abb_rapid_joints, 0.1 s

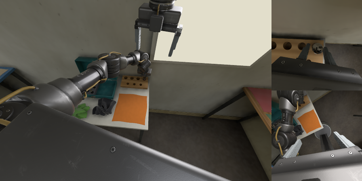R joints 152 -15 -130 85 -27 62 -154, 451 74 533, 0 0 -100, 0 -100 0, 110. L joints 71 7 -89 38 -52 -23 117, 737 162 87, 42 4 -91, 8 -100 0, 45. Torso joints 876. Base. Head 20 55. Camera 118 25 741, 54 20 -82, 34 -94 0
T_ROB_R: MoveAbsJ [151.6,-15.3,-130.1,85.4,-27.3,62.2,-154.1], vmax, fine, tool0;
T_ROB_R: g_MoveTo 110.0;
T_ROB_L: MoveAbsJ [70.7,6.8,-89.1,38.0,-51.8,-23.4,117.5], vmax, fine, tool0;
T_ROB_L: g_MoveTo 45.3;
Set_torso [875.6];
Set_base [0.0,0.0,0.0];
Set_head [19.9,55.0];

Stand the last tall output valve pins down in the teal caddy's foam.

T_ROB_L: MoveAbsJ [70.6,4.8,-89.4,32.9,-50.4,-21.4,115.0], vmax, fine, tool0;
Set_base [-0.2,0.0,0.0];
Set_head [20.1,54.9];
